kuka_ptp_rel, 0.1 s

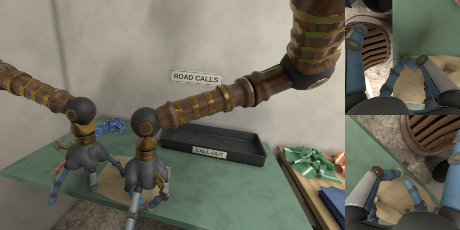R joints 27 68 -133 122 46 -71 20, 342 -32 17, 0 0 -100, -4 100 0, 15, tips 0 -18 177, 142 0 161, 0 16 176, -141 0 162. L joints 59 65 -138 128 39 -75 -41, 349 178 16, 0 0 -100, 64 77 0, 0, tips 0 9 177, 116 0 177, 0 -6 175, -116 0 177. Torso joints 479. Base. Camera -42 -196 485, 90 22 -36, 26 -96 6

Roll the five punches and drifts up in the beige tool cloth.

R: PTP_REL {A1 -0.08, A2 -0.07, A3 0.03, A4 -0.10, A5 0.00, A6 0.00, A7 -0.01}
R: GRIP(10.8)
R: SET_thumb({thumb_x 0.0, thumb_y 0.5, thumb_z 0.9})
R: SET_index({index_x -1.7, index_y 0.0, index_z 1.4})
R: SET_ring({ring_x 3.3, ring_y 0.0, ring_z 2.7})
